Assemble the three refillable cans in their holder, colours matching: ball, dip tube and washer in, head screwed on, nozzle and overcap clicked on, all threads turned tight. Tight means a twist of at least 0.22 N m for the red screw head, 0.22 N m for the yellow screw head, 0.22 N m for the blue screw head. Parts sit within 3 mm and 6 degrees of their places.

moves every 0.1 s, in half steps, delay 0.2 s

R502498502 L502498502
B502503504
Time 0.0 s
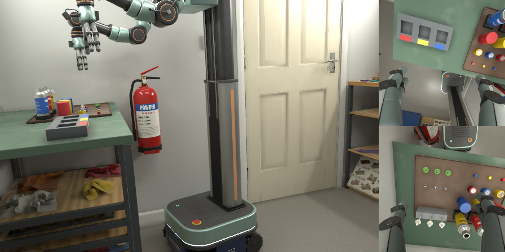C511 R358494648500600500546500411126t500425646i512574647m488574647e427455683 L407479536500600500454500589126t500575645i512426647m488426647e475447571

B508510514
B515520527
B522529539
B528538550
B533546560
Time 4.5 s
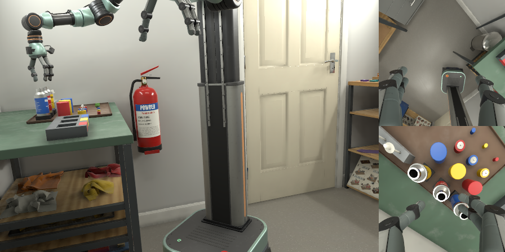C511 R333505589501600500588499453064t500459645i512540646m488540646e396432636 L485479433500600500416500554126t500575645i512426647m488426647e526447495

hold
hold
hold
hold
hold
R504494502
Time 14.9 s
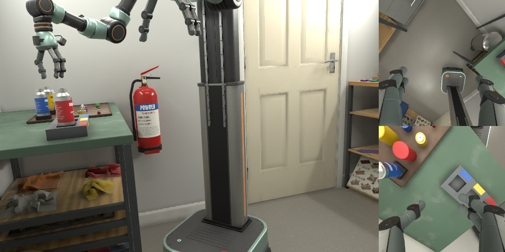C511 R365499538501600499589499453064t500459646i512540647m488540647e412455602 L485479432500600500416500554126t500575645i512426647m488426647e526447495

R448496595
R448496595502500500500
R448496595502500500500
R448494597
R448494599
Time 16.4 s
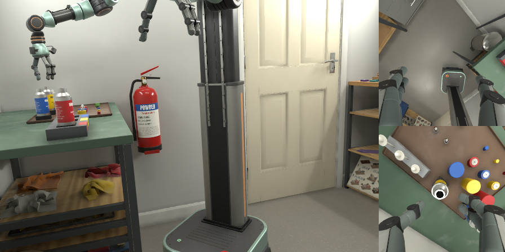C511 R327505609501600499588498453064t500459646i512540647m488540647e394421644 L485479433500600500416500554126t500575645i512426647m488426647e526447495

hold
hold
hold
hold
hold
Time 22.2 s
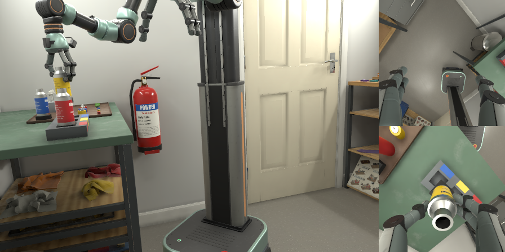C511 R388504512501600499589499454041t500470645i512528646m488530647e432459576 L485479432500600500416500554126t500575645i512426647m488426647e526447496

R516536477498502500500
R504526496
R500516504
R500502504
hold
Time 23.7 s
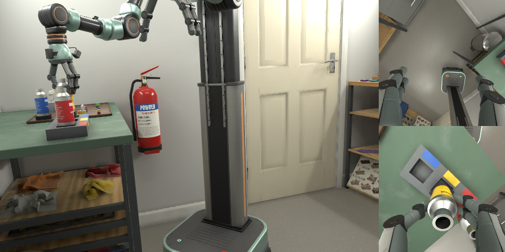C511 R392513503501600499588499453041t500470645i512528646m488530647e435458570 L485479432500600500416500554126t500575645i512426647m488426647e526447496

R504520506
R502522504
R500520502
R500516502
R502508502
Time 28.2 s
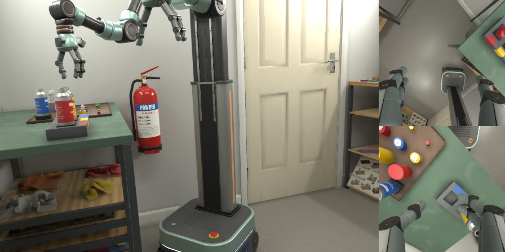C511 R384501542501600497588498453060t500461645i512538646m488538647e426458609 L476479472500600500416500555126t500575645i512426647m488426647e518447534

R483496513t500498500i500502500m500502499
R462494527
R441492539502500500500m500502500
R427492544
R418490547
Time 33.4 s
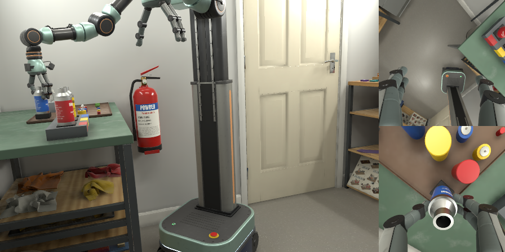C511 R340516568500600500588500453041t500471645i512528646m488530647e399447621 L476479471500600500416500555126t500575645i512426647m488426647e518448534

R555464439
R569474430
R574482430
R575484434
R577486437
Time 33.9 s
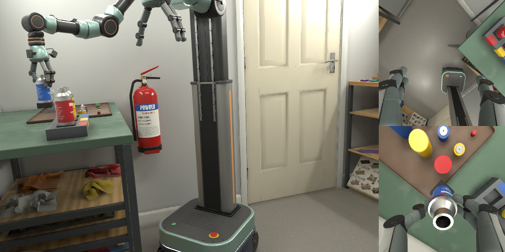C511 R352508553499600499589500453041t500471645i512528646m488530647e407450613 L476479471500600500416500555126t500575645i512426647m488426647e518447534

R577488439
R575490440502500498500
R579492435
R577496439
R570508446500502500500
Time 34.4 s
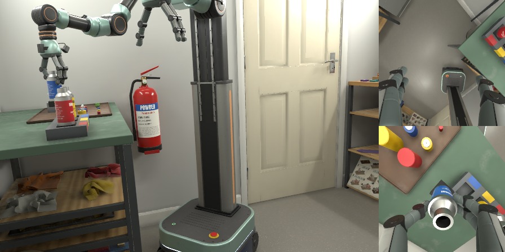C511 R372505536500600500588500453041t500471645i512528646m488530647e419449600 L477479471500600500416500555126t500575645i512426647m488426647e518448534

R549524462
R532532477
R512528495
R502520504
hold
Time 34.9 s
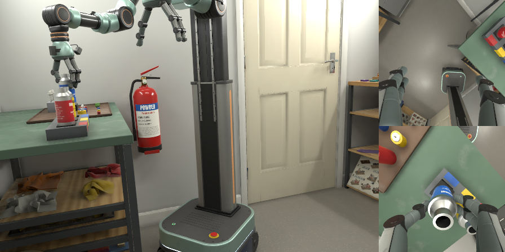C511 R386511524500600501588500453041t500471645i512528646m488530647e425446593 L477479471500600500416500555126t500575645i512426647m488426647e518448534

hold
hold
R502504504498500500500
R500510504496500500500
R500516504
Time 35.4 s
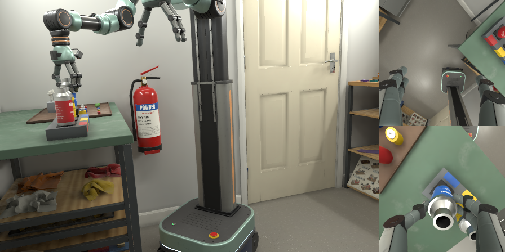C511 R386513524500600500588500453041t500471645i512528646m488530647e425446594 L477479471500600500416500555126t500575645i512426647m488426647e518448534

R500520502498500500500
R500522502
R500516502
R502506504
R502500504
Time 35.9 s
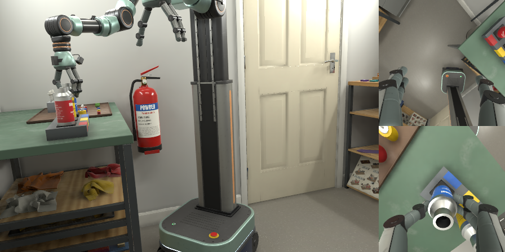C511 R386519524500600499588499453041t500471645i512528646m488530647e424446594 L477479471500600500416500555126t500575645i512426647m488426647e518448534

hold
hold
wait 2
R500498502
hold
hold
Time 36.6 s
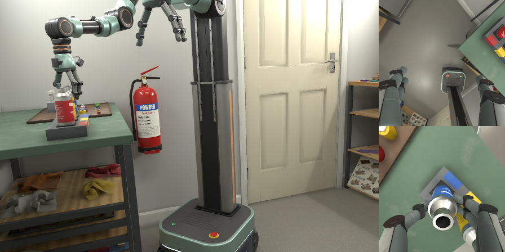C511 R386520524500600498588499453041t500471645i512528646m488530646e424446594 L477479471500600500416500555126t500575645i512426647m488426647e518448534

hold
Rt500508498i500494499m500493499
R502496504t500499500i500499500m500499500
Rt500498500i500501500m500502500
R502494504t500498500i500503500m500503500
R500480504t500497500i500504500m500504500
R500464504t500493500i500508500m500507500
R502448502m500505500
R500438506
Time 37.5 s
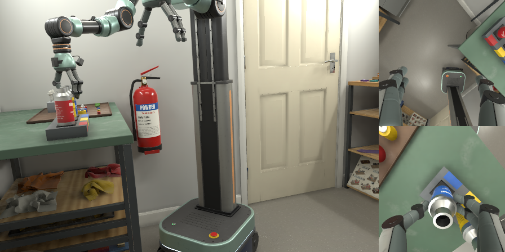C511 R386516524500600498588499452051t500465645i512533646m488535647e425447595 L477479471500600500416500555126t500575645i512426647m488426647e518448534

R494438529500500498500
R487448557500498496500
R477474586
R470498603
R465514611502500500500
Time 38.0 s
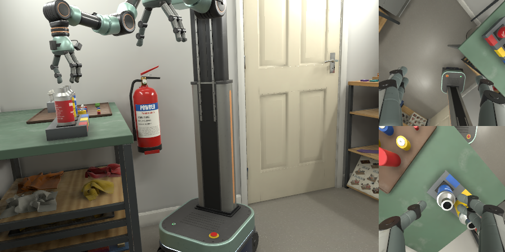C511 R384503532502600498588497453059t500461645i512537646m488538647e425454603 L477480471500600500416500555126t500575645i512426647m488426647e518448534

R463520609
R463524609502498500500
R466522605
R466522605502500500500
R467524609502500502500
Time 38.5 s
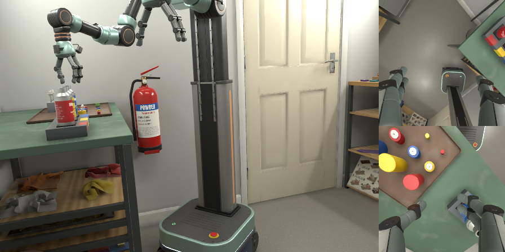C511 R374507561502600499589498454059t500461645i512537646m488538647e418462629 L476479471500600500416500555126t500575645i512426647m488426647e518447534

R466522605
R467522607502498500500
R467522609
R467524607502500498500
R466522605
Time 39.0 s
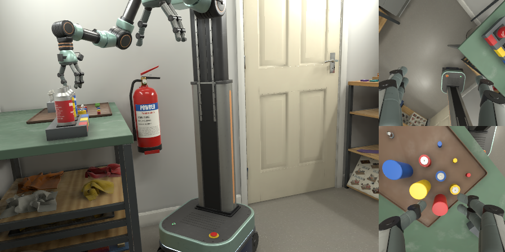C511 R364515593501600500589499455059t500461645i512537646m488538647e408457659 L476479471500600500416500555126t500575645i512426647m488426647e518447534

R468520605502500498500
R469520607504500498500
R469522609504500498500
R469520609504500498500
R471518609
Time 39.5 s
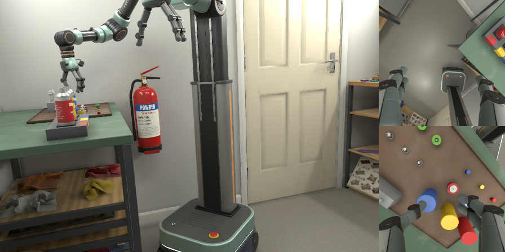C511 R355521622504600503589498455059t500461645i512537646m488538647e400441682 L476479471500600500416500555126t500575645i512426647m488426647e518447534

R475516608502502498500
R477516608
R481516608500502502500
R485518610498502504500
R490526595495502506500
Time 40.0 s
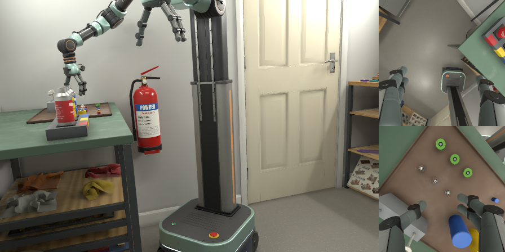C511 R348526649505600504589497454059t500461645i512537646m488538647e395424693 L476479471500600500416500555126t500575645i512426647m488426647e518447534

R496536573493502509500
R501536542495500506500
R503526512
R504512500
R504504498
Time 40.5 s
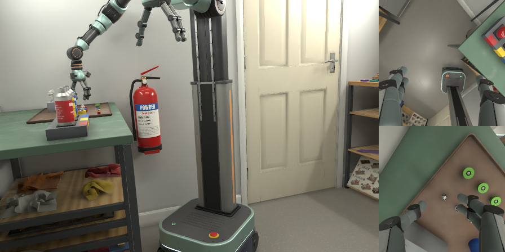C511 R346535668500600499588499453059t500461645i512537646m488538647e397423696 L476479471500600500416500555126t500575645i512426647m488426647e518447534

hold
hold
hold
hold
hold
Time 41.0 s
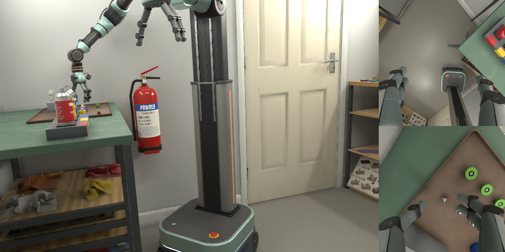C511 R346536667500600500588500453059t500461645i512537646m488538647e398425696 L476479471500600500416500555126t500575645i512426647m488426647e518447534

R504496500
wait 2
Rt500504500i500496500m500496500
Rt500512500i500488500m500488500
Ri500488500m500488500
Rt500512500i500488500m500488500
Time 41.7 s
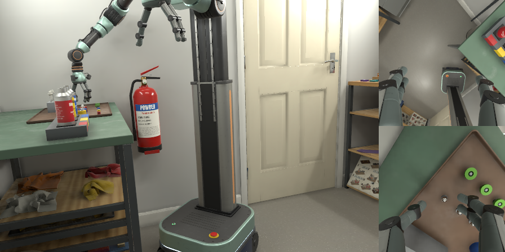C511 R346536667500600500588500453056t500463645i512536646m488536647e398424696 L476479471500600500416500555126t500575645i512426647m488426647e518447534

Rt500502500i500499500m500498500
Rt500507499i500495499m500495499
Rt500502500i500498500m500498500
Rt500506499i500495499m500495499
Rt500502500i500498500m500498500
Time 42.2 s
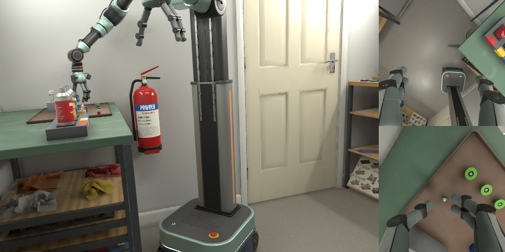C511 R346536667500600500588500453029t500477645i512523646m488523646e398424696 L476479471500600500416500555126t500575645i512426647m488426647e518447534

Rt500503500i500498500m500498500
Rt500508498i500494499m500494499
Rt500501500i500499500m500499500
Rt500505499i500495499m500495499
R504510500t500496502i500502501m500502501
R504524498
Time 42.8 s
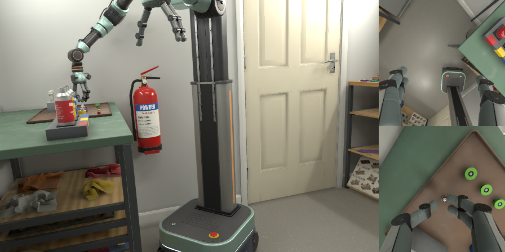C511 R346537667500600500588500453017t500484644i512518646m488518646e398424696 L476479471500600500416500555126t500575645i512426647m488426647e518447534

R502526498500502502500
R502522498t500498500m500501500
R504512500500500500500
hold
hold
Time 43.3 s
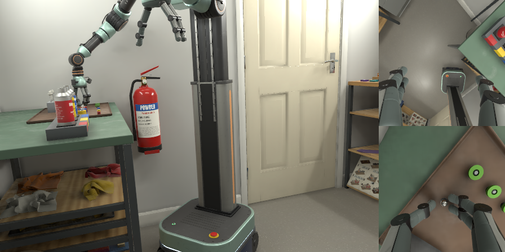C511 R346542667500600500588500452023t500479645i512520647m488520647e401433693 L476479471500600500416500555126t500575645i512426647m488426647e518447534

Rt500504500i500496500m500496500
Rt500505500i500495500m500495500
Ri500495500
Rt500505500i500495500m500495500
Rt500505500i500495500m500495500
Rt500505500i500495500m500495500
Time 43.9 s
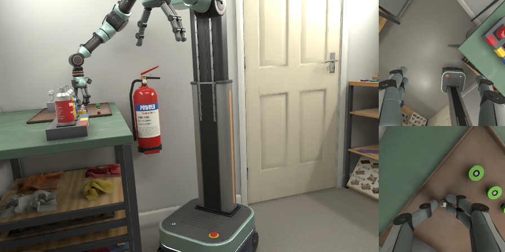C511 R346542667500600500588500453012t500485645i512514647m488514647e401433693 L476479471500600500416500555126t500575645i512426647m488426647e518447534

Rt500505500i500495500m500501500
Rt500505500i500495500m500501500
Rt500499500i500495500
R502498500i500495500
Rt500504498i500499499m500496499
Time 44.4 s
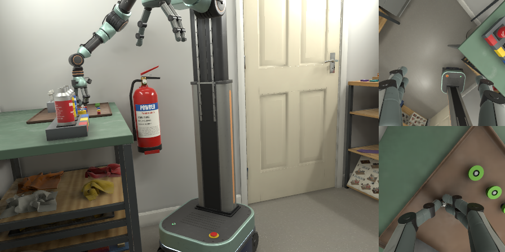C511 R346542667500600500588500453005t500489646i512508647m488514647e401432693 L476479471500600500416500555126t500575645i512426647m488426647e518447534

Ri500499499
R502494500
R502478502t500503499i500499499
R502460498
R506450473504506498500
